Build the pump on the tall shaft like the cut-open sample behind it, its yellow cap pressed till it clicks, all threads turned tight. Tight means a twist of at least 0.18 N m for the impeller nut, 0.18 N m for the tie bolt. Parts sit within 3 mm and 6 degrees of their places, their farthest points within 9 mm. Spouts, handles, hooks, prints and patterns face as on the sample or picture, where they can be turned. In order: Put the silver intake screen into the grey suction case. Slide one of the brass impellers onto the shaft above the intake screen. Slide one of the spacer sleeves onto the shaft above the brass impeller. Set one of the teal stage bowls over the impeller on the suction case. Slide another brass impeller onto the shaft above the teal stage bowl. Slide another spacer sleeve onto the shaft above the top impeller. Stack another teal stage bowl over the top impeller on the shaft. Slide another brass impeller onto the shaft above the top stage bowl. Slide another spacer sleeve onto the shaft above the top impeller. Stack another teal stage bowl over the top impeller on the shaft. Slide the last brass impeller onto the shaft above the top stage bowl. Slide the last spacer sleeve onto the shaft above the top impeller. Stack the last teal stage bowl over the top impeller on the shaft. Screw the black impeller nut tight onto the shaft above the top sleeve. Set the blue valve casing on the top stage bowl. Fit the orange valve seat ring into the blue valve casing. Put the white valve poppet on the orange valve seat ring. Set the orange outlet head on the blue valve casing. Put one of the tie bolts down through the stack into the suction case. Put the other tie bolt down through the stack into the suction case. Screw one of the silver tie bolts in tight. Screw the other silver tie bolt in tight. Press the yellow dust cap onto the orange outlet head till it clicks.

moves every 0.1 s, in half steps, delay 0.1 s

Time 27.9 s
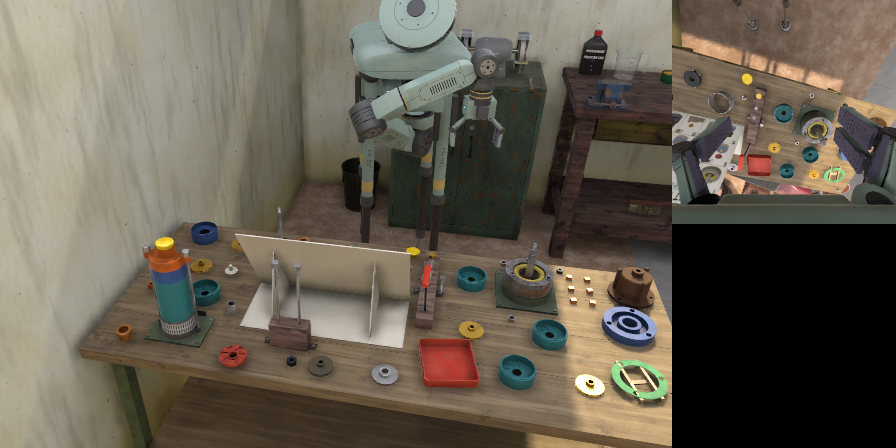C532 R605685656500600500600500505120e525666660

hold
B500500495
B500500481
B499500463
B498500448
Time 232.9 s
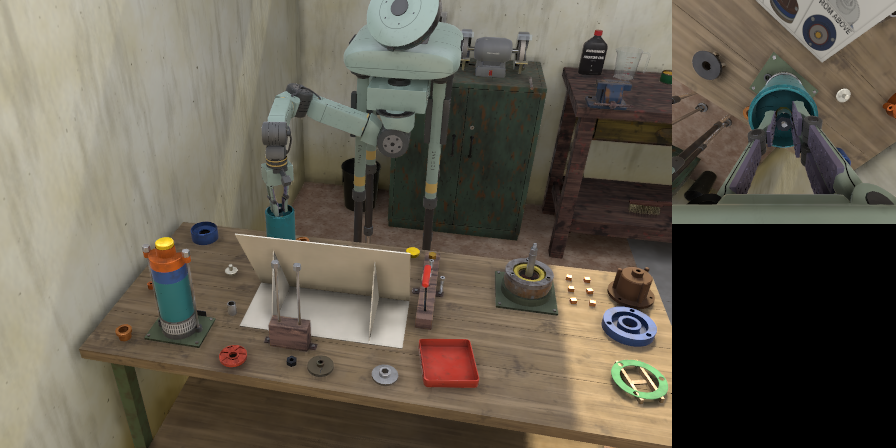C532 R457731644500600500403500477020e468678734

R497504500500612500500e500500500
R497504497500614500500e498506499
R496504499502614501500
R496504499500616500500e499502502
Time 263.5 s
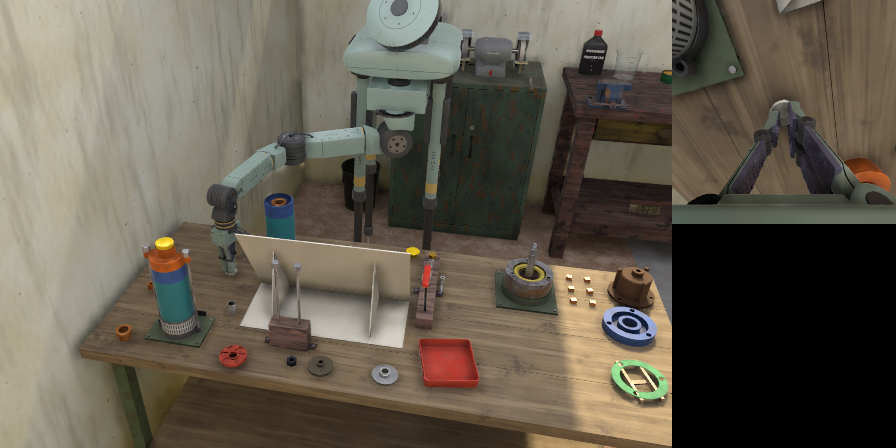C532 R417775630500600500454500411010e464711708

R506440502500502500500
R513414506500506500500
R519406508501508498500
R522396508500508500500
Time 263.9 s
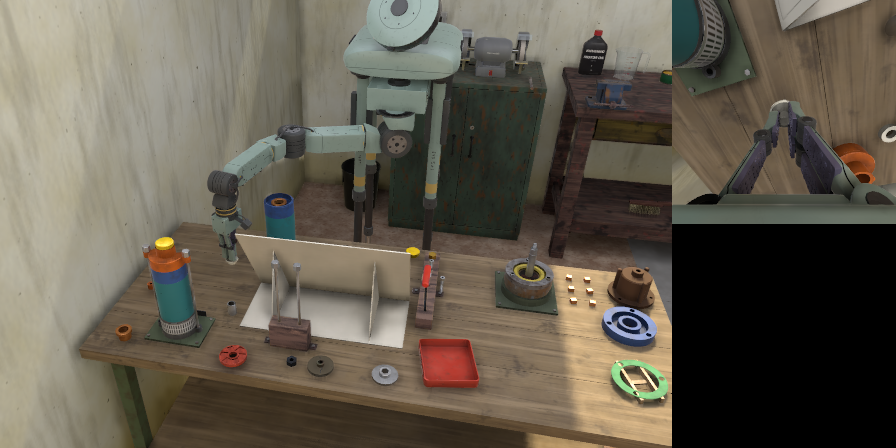C532 R419761631500600500452500412010e464705709

R525396508500508500500
R526392509501508498500
R528392510501510498500
R532396511500510500500
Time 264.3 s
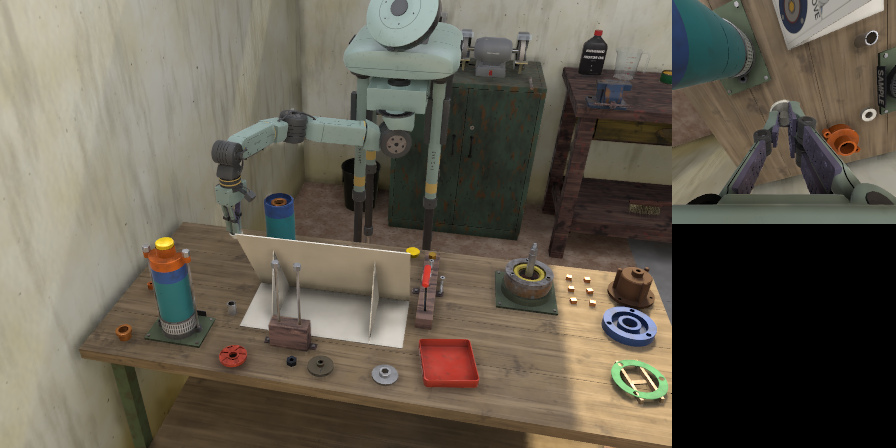C532 R425738633500600500446500416010e465693712

R534398512500508500500
R540402515501508498500
R546416517501510498500
R553436521501510498500
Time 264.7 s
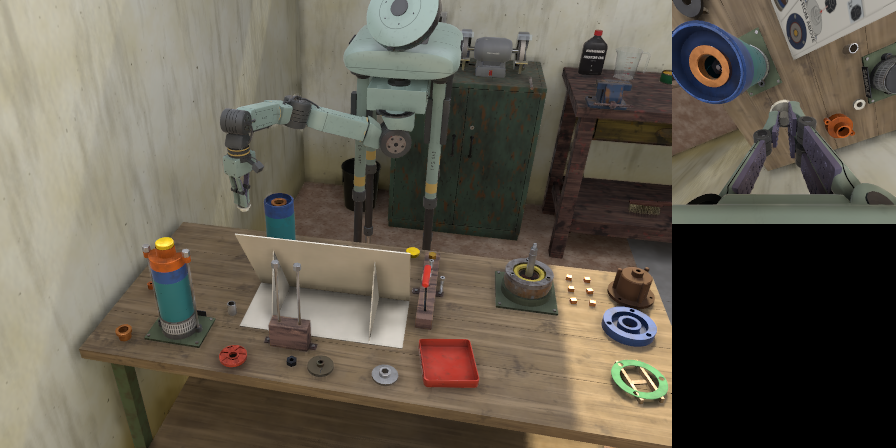C532 R433716636500600500441500420010e467682715

R562458523501508498500
R570486525501508498500
R575510526500508500500
R570524525498506499500
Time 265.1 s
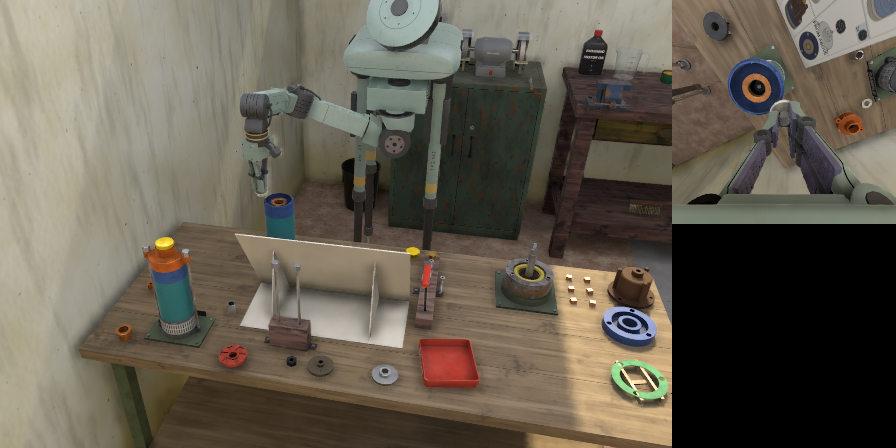C532 R449710642499600500435499424010e469676726

R559528523500504497500
R535520514
hold
hold
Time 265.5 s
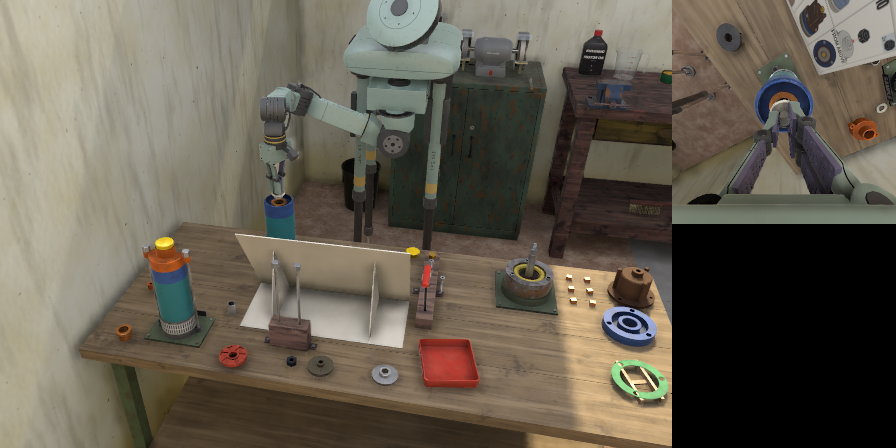C532 R457713645499600500433499425010e468677732

hold
R498518499
R498532499
R500534500
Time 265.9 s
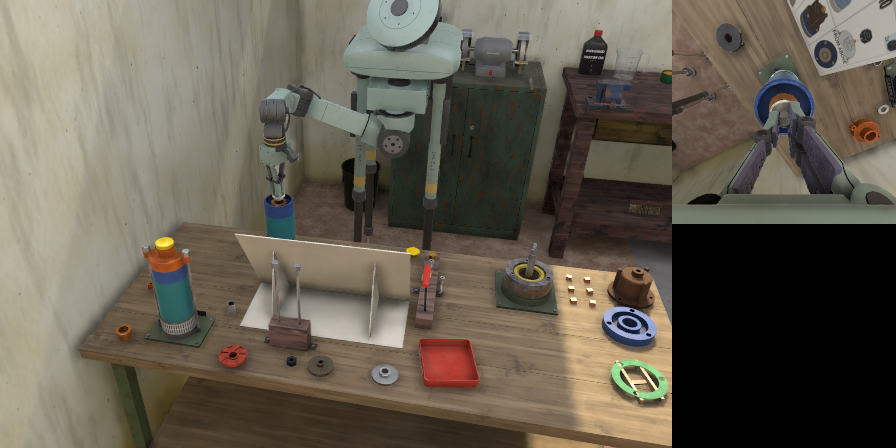C532 R457716645500600500433500425010e468678732

R500526500
R500518500
hold
hold
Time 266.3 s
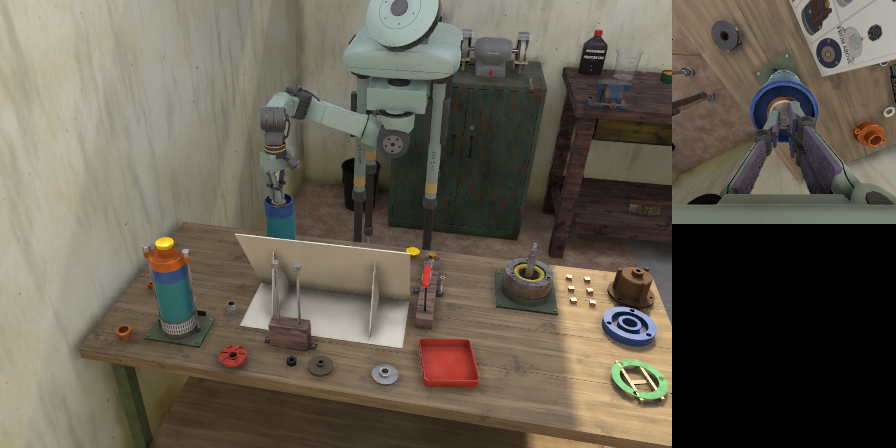C532 R457720645500600500433500425010e467680732

R500500500500502500513
hold
R500500500500500500500
hold
hold
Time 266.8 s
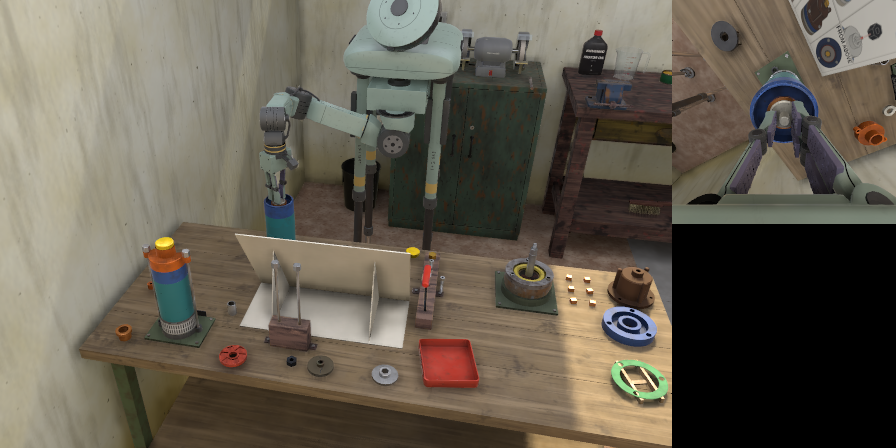C532 R457720645500600500433500426023e467680732

hold
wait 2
R501478498
R500456500502498501500
R478450511
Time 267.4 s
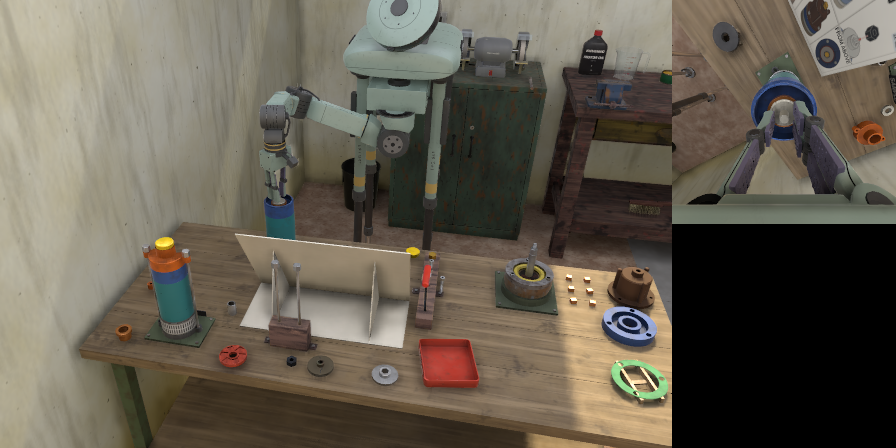C532 R457717645500600500433500426023e467680732

R451460524502498501500
R425480534
R415504533502498501540
R418536523
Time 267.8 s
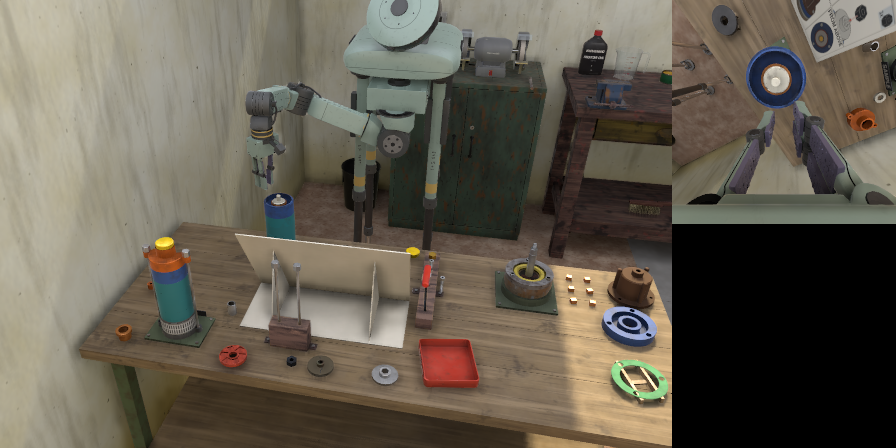C532 R445711650499600501434500425023e468677732

R429562511499500502500
R449586496
R466598485500502500500
R484590479498502499500
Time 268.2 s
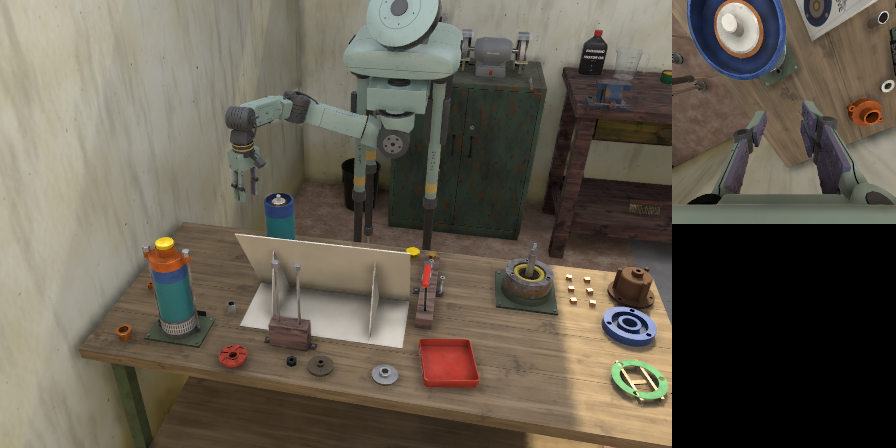C532 R432725652500600501434500425049e466684732

R493574481
R496542489499502502500
hold
hold
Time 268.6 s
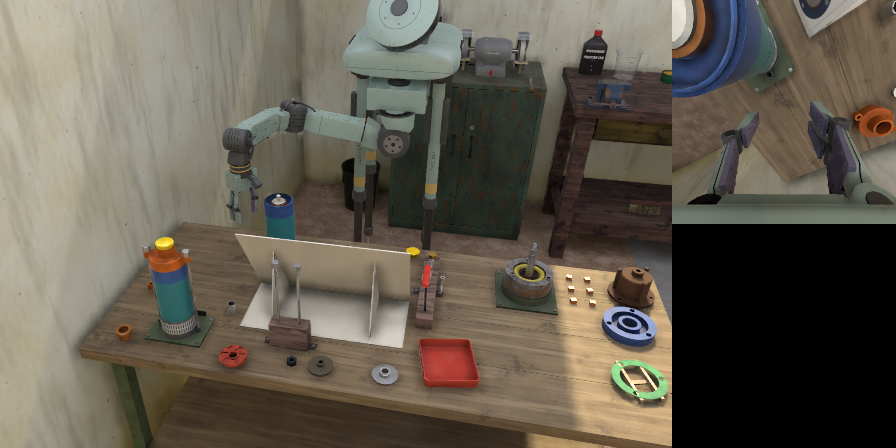C532 R430738648500600500433500426063e464691730

hold
B500499500
B503496500
B508490500
B515484500
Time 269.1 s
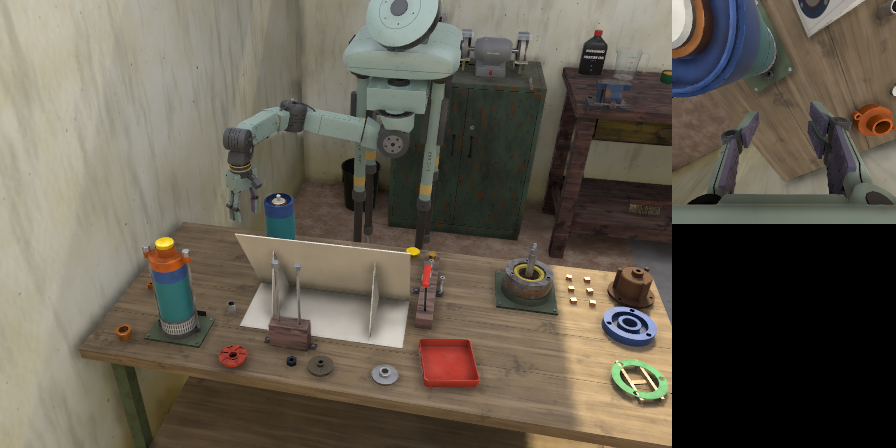C532 R429737648500600500433500426063e463691730

B521477500
B526471500
B530467500
B534463500
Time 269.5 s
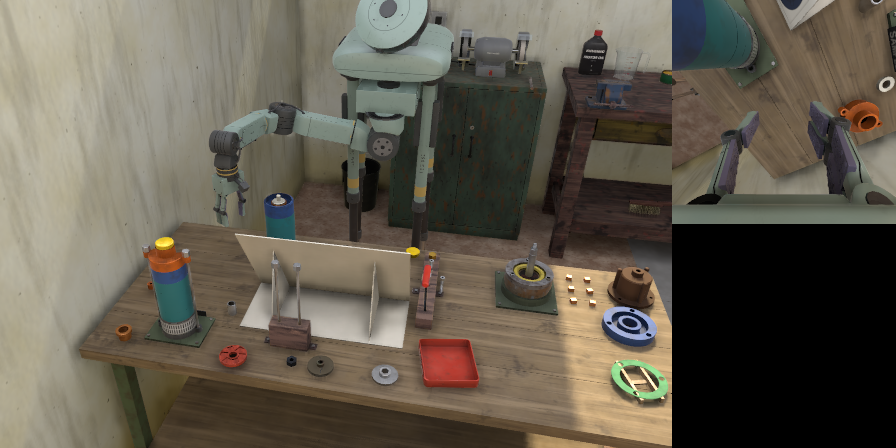C532 R419737642500600500433500426063e452691724

B535461500
B536459500
B535460500
B534462500
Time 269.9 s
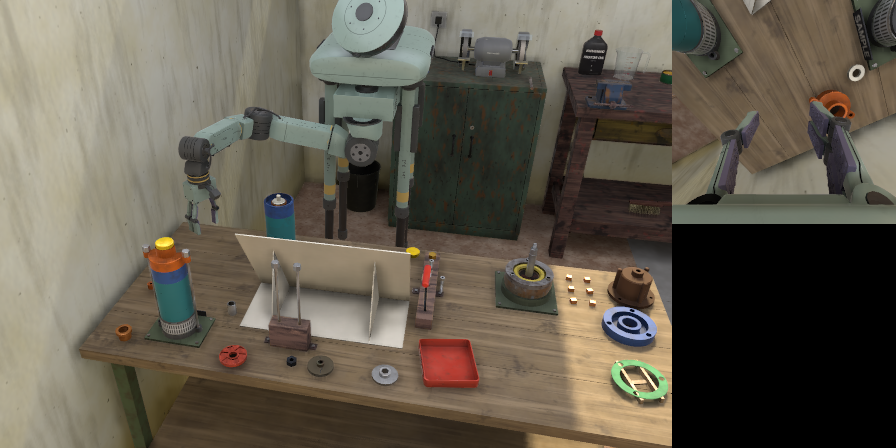C532 R399738630500600500433500426063e432691713

B532465500
B530468500
B525472500
B520478500
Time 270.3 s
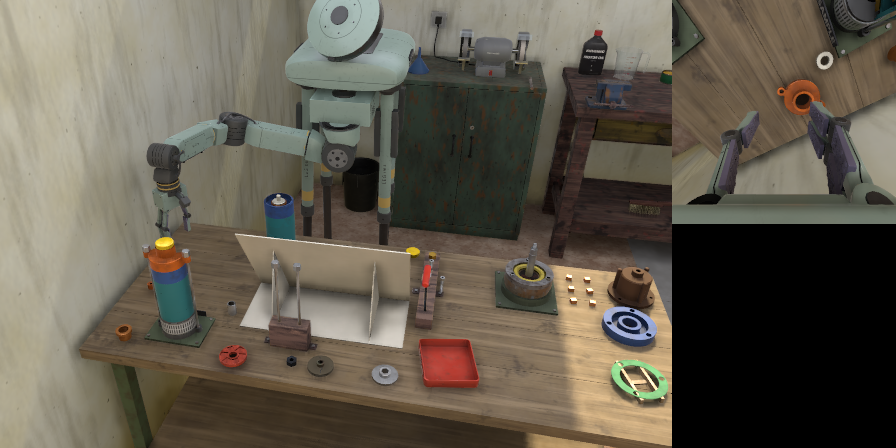C532 R380738620500600500433500426063e414691702

B514485500
B508491500
hold
hold
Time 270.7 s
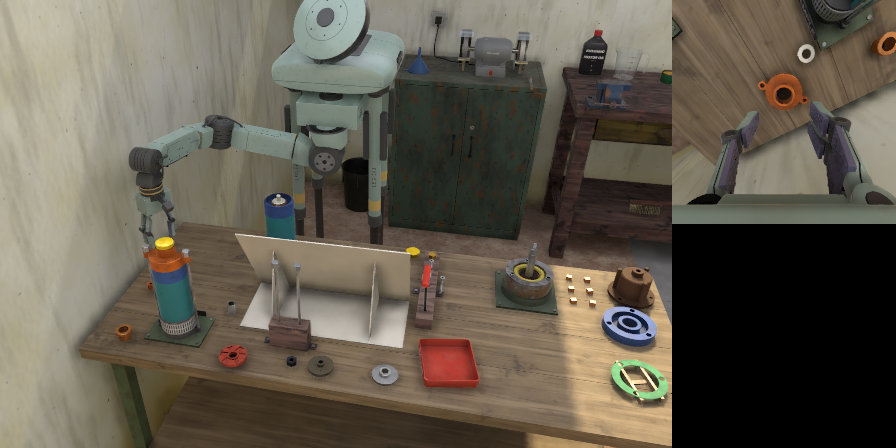C532 R372738615500600500433500426063e405691697

hold
hold
hold
hold
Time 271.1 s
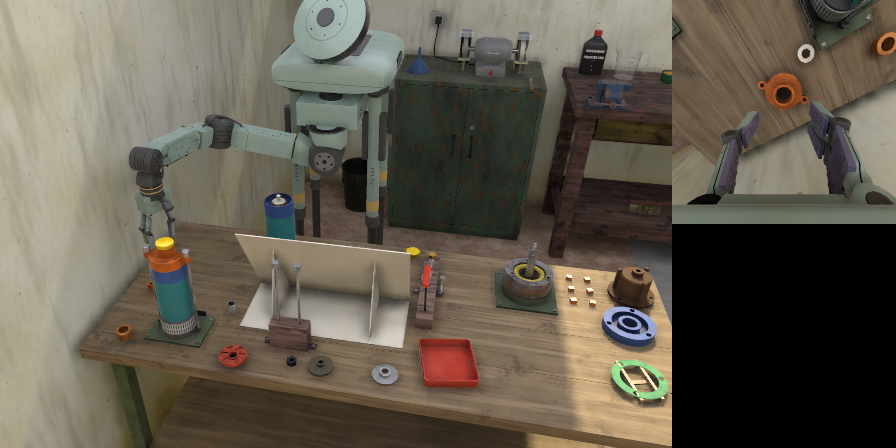C532 R372738615500600500433500426063e405691697

hold
R500530500
R500560500
R499580502
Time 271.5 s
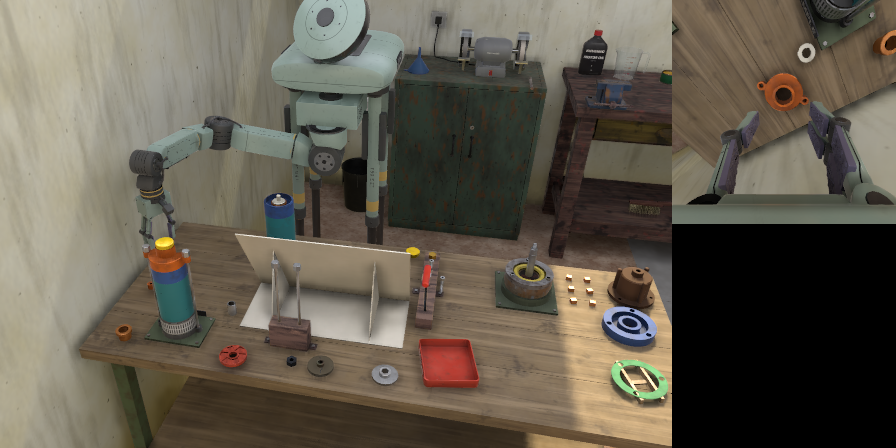C532 R372742615500600500433500426063e405692698

R499584502
R500582503
R500568500
R500538500
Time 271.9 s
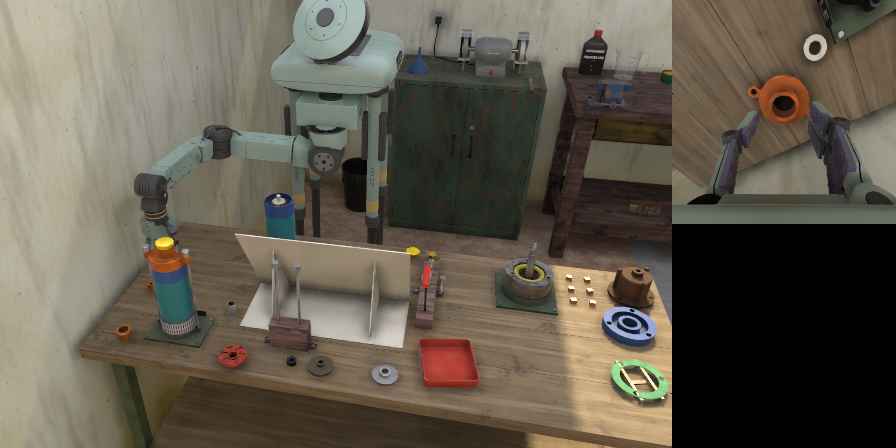C532 R371760615500600500433500426063e404701699

hold
R500500500
hold
R500502500
R500512500
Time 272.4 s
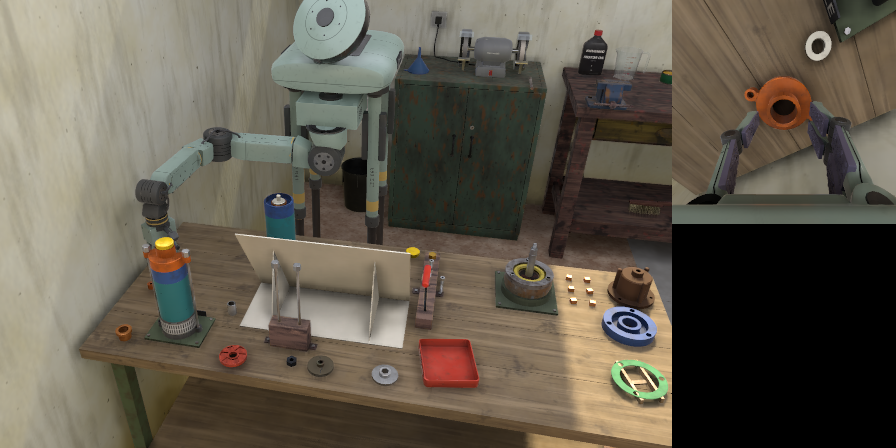C532 R372763615500600500433500426063e404704700

R500526500
R500536500
R500536500
R500528500
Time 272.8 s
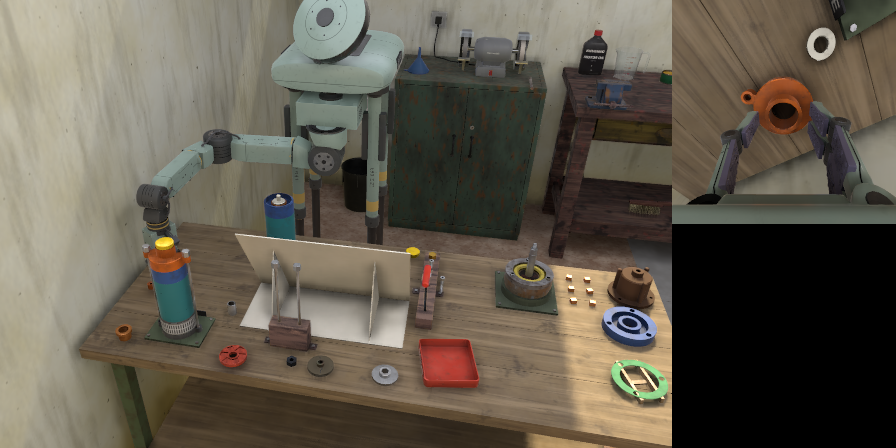C532 R372769615500600500433500426063e403707700

R500516500
R500508500
hold
hold
